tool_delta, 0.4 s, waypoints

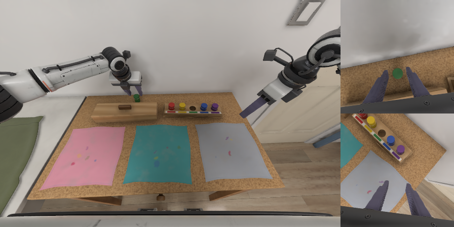R 310 358 312, -11 98 18, 82 -1 57, 49. L -192 435 509, 1 92 40, 100 0 -1, 51. Base. Head 0 50. Camera 1297, 0 77 64, 100 0 0

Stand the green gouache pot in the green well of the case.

L491500524500499500496 E501500
